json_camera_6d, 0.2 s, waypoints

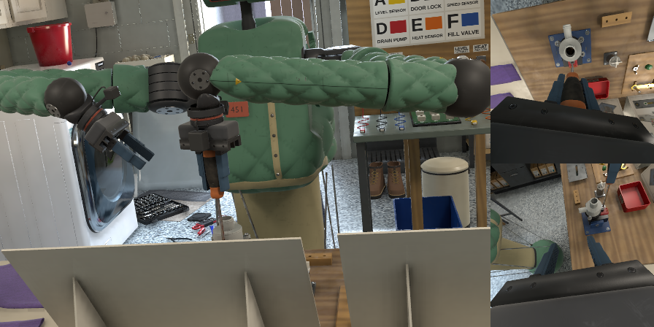R -219 -10 1417, 78 62 7, -14 28 -95, 55. L -57 39 1272, 12 96 26, 84 4 -54, 29. Camera 584, -12 -96 -27
{"right": {"position": [-0.219, -0.010, 1.417], "rotation": [0.606, -0.734, -0.306, -0.140, 0.280, -0.950], "gripper": 0.055}, "left": {"position": [-0.057, 0.039, 1.272], "rotation": [0.526, -0.284, 0.802, 0.842, 0.042, -0.538], "gripper": 0.029}}

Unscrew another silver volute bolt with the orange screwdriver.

{"right": {"position": [-0.219, -0.010, 1.416], "rotation": [0.607, -0.734, -0.305, -0.141, 0.279, -0.950], "gripper": 0.055}, "left": {"position": [-0.056, 0.040, 1.272], "rotation": [0.841, -0.237, 0.487, 0.528, 0.163, -0.833], "gripper": 0.000}}
